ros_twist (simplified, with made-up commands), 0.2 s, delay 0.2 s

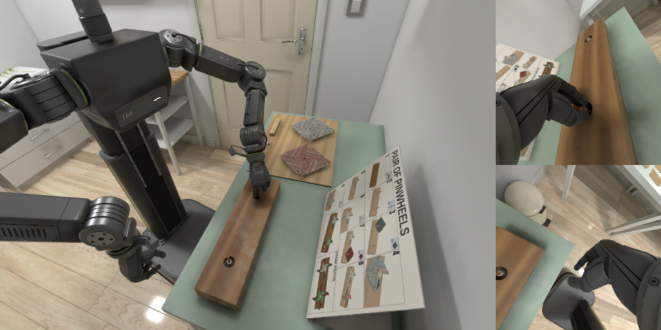R 435 -296 904, -1 60 -80, 1 -80 -60, 8, tips 12 25 105, 13 54 105, 5 37 62, -8 34 56, -18 33 50. L 491 67 818, 5 -2 -100, -66 75 -5, 9, tips 13 -26 105, 21 -46 105, 5 -50 107, -8 -36 47, -18 -35 43. Base. Camera 782 -376 1438, -43 60 -67, 84 54 -6

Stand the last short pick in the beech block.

right_twist: {linear: {x: 0.000, y: 0.000, z: 0.000}, angular: {x: 0.00, y: 0.00, z: 0.00}}
right_gripper: {position: 0.008}
right_thumb: {thumb_x: 0.000, thumb_y: 0.000, thumb_z: 0.000}
right_index: {index_x: 0.000, index_y: 0.000, index_z: 0.000}
right_middle: {middle_x: 0.000, middle_y: 0.000, middle_z: 0.000}
right_ring: {ring_x: 0.000, ring_y: 0.000, ring_z: 0.000}
right_little: {little_x: 0.000, little_y: 0.000, little_z: 0.000}
left_twist: {linear: {x: -0.001, y: 0.002, z: 0.002}, angular: {x: 0.00, y: 0.00, z: 0.00}}
left_gripper: {position: 0.023}
left_thumb: {thumb_x: 0.000, thumb_y: -0.005, thumb_z: -0.002}
left_index: {index_x: 0.000, index_y: -0.012, index_z: -0.001}
left_middle: {middle_x: 0.000, middle_y: 0.000, middle_z: 0.000}
left_ring: {ring_x: 0.001, ring_y: 0.003, ring_z: 0.017}
left_little: {little_x: 0.002, little_y: 0.007, little_z: 0.017}
cmd_vel: {linear: {x: 0.000, y: 0.000}, angular: {z: 0.00}}
